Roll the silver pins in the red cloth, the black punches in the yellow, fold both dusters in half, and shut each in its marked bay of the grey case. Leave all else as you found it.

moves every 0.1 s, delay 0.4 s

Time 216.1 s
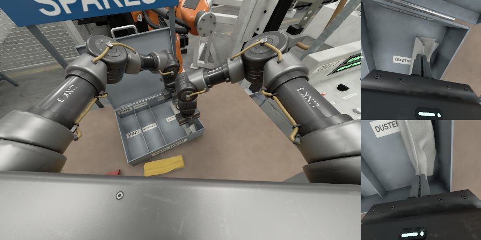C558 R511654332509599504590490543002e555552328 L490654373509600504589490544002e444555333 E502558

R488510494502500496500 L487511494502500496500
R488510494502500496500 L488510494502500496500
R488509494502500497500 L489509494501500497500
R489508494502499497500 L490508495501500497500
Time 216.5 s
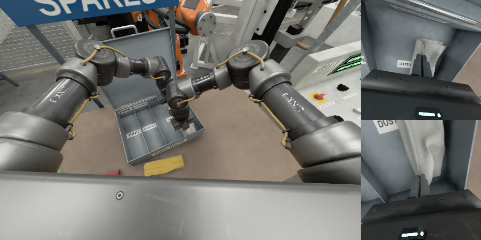C558 R506659330513599507589485543002e546556326 L486659371514599506589485543002e435558333 E502558

R490507494501499497500 L490506495502500497500
R490507495501500497500 L490506495502500497500
R490506496502500497500 L490506495502500496500
R491506495502500497500 L491506495501500497500
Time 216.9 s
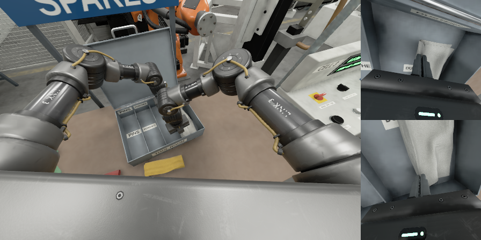C558 R501663327518598509588479542002e537560323 L481663369518598509588480542002e426561332 E502558

R495504497 L494503497501500498500
R498501499500500499500
hold
R501500500
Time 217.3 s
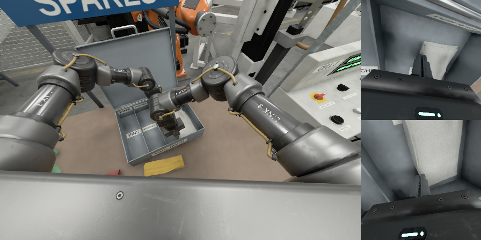C558 R497666325523597511587475542002e529563320 L477666367523597511587475542002e418563331 E502558

hold
hold
R500499500500500500518 L500500500500500500518
R500498500 L500499500
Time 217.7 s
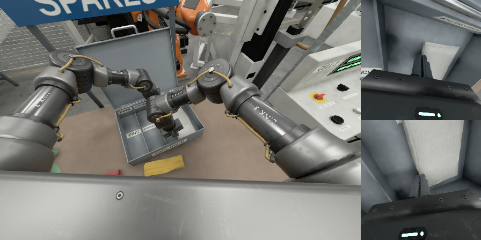C558 R496666325523597511587474542002e528563320 L476666366523597511587474542002e417563331 E502558

R501498500
hold
L500499500
hold
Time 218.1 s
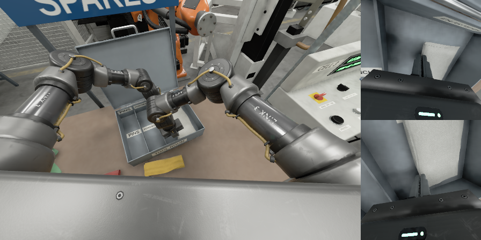C558 R496666325523597511587474542011e528563320 L476666366523597511587474542002e417563331 E502558

hold
hold
R495500498500500501500 L496500498499500501500
R491500496499500502500 L492500496
R489500494 L490500495499500502500
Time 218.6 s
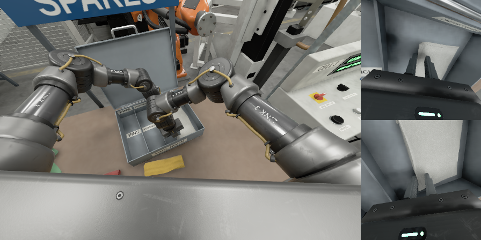C558 R496665325523597511587474542020e528563320 L476665366523597511587474542020e417563331 E502558

R489499494499500502500 L489500495499500502500
R490499495499500502500 L490499495499500502500
R491498496499500502500 L490497495499500503500
R492492496498500503500 L492491496498500504500e502487502
R494484497498500505503 L494484498497499505503
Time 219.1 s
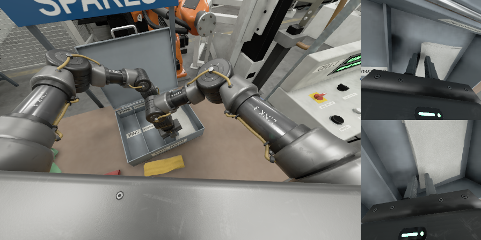C558 R493666323522597510587476542020e527563319 L473665365521597510588476542020e415562330 E502558

R497479499497500506500 L497479499497500506500
R498476499497500506505 L499476499497500506503
R498473499497501506500 L499472498497500506500
R495469497497500505503 L496468498497500505500
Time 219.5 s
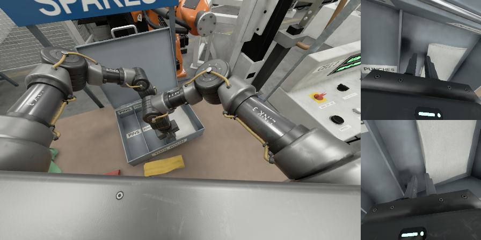C558 R489663322518598508588481543020e528561320 L469663363517598508588481543020e415557331 E502558

R494465497497500505500 L493465497497500505500
R493463496498500505500 L492464496498500505504
R493463496498500505500e510471502 L493463496498500505500
R493465496498500504500e505464499 L494465496497500505500e502471497
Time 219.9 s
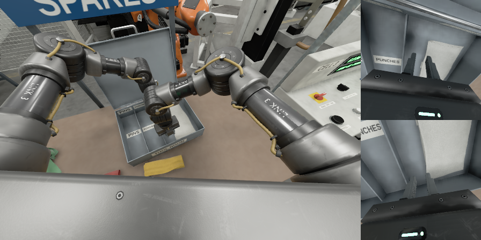C558 R487652321509600504590490543028e535553323 L468652363509600504590490543026e418548332 E502558

R496478497498500502500e501474498 L496479498
R498491499499500501503 L498492499
hold
hold
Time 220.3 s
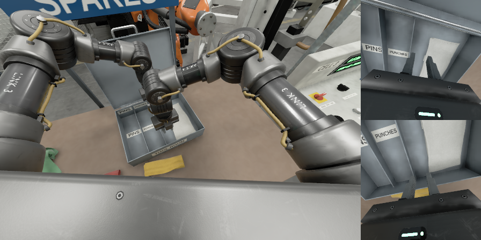C558 R485636320501600502590498543028e539541324 L465636361502600501590498544030e418537331 E502558

hold
hold
L501499499
hold
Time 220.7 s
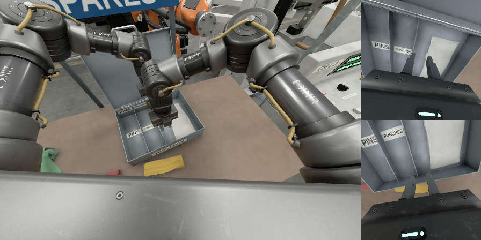C558 R484633319500600500590500543031e539538324 L464633361500600500590500544030e419535331 E502558

hold
hold
B499500498
B497500491
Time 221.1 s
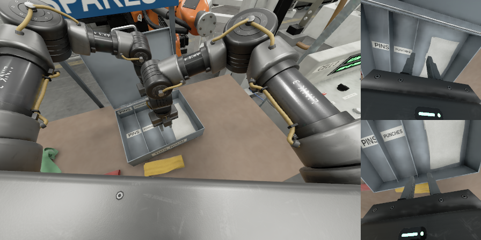C558 R484633319500600500590500543031e539538324 L464633361500600500590500544030e419535331 E502558

B494500481
B490500471
L502499499 B486500462
R502499499 L502499499 B483501453
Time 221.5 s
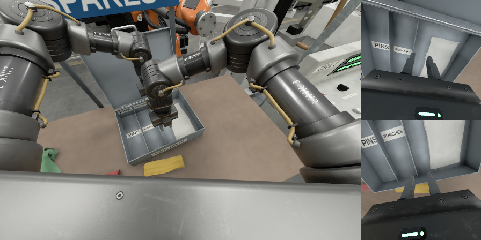C558 R484633319500600500590500543031e540538323 L464633361500600500590500544030e419535331 E502558

L502499499 B481501445
B478501439
B476501433
B474502427
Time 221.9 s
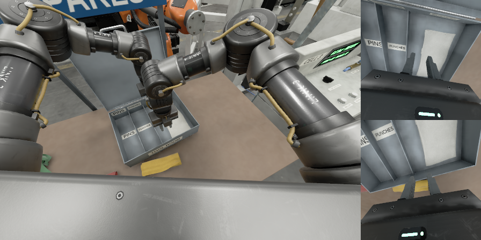C558 R484633319500600500590500543031e541538322 L464633361500600499590500544030e421535331 E502558

L501499499 B473502423
B472502421
R501500499 B472502421
B471502420
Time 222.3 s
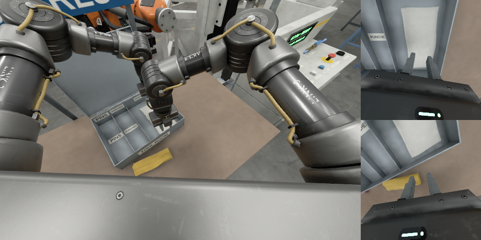C558 R484633319500600500590500543031e542538321 L464633361500600499590500544030e422535331 E502558

B471502419
B472502421
B474502425
B476502431
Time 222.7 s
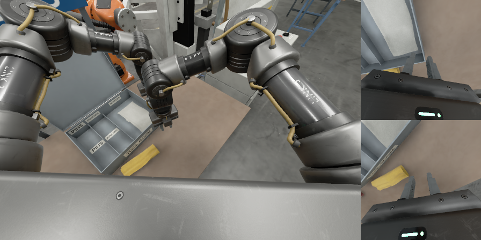C558 R484633319500600500590500543031e542538321 L465633361500600500590500544030e422535331 E502558

B477502437
B479501443
B482501451
L498500500 B486501458
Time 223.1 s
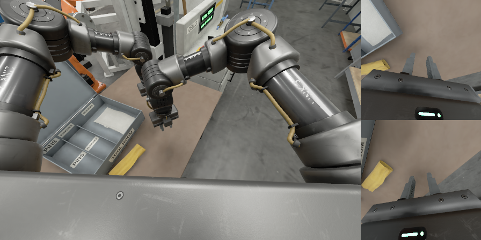C558 R484633319500600500590500543031e541538322 L464633361500600500590500544030e422535332 E502558

R499500501 B489501466
B492501477
R498500501 B495501487
L498500499 B496501495
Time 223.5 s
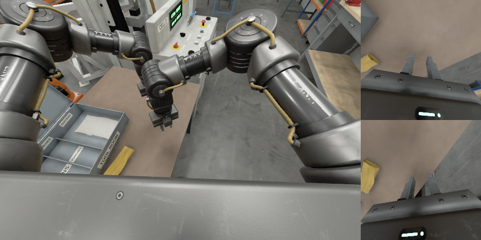C558 R484633319500600500590500543031e541539323 L465633361500600500590500544030e421535332 E502558

B488501499
B474501500
B460500502
B450500505
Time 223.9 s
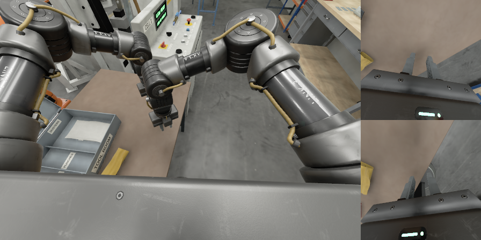C558 R484633319500600500590500543031e539538324 L464633361500600500590500544030e419535331 E502558

B443500503
B442500502
B447500502
B457500502
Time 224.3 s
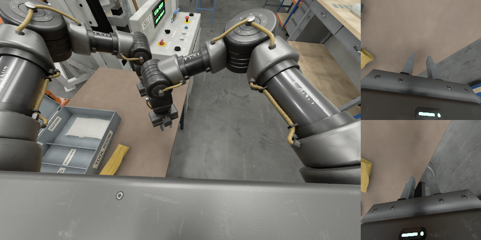C559 R484633318500600499590500543031e538538318 L464634360500600499590501544030e418535325 E502558

B469500502
B484500502
B496500503
B501500506
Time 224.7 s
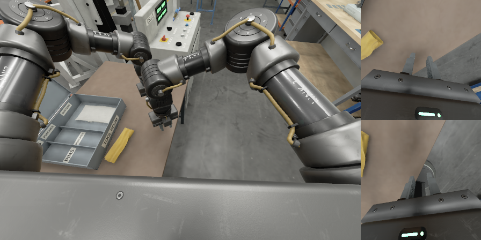C558 R484633320500600501590500543031e539539324 L464633361500600500590500544030e419535330 E502558

B502500511
B501500517
B501500523
R499499497 L498498498 B501500531
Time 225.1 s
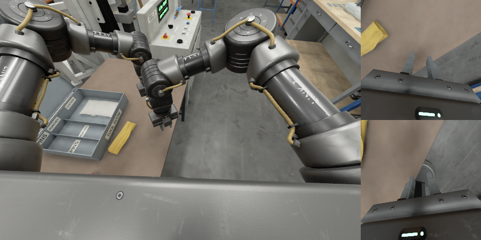C558 R484633320500600501590500543031e538538325 L464633361500600500590500544030e418535331 E502558

B502500537
B502500543
R499501501 B503500548
R499500500 B503500554
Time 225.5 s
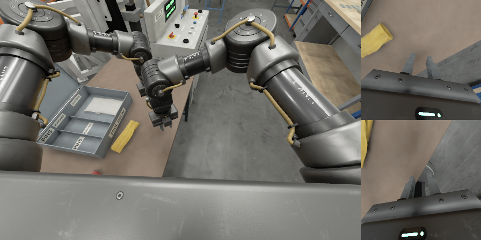C558 R484633320500600500590500543031e537538325 L464633361500600500590500544030e417535330 E502558

B503500558
L499500499 B503500562
L499500499 B503500568
B503500572
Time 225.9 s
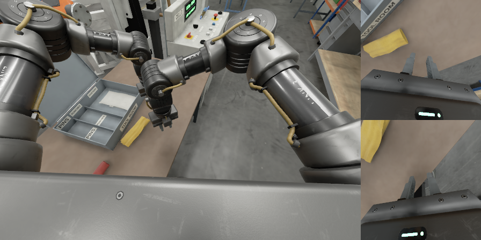C558 R483633319500600500590500543031e536538324 L464633361500600500590500544030e416535329 E502558

B503500575
B503500577
B504500581
B504500582
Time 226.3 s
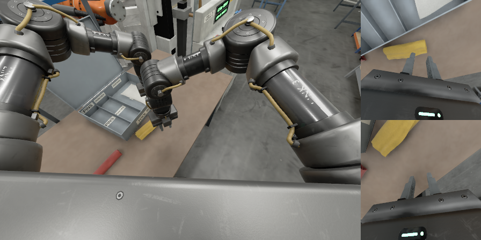C558 R483633319500600500590500543031e535538325 L463633361500600500590500544030e415535328 E502558

B504500583
B504500586
B504500586
B504500587
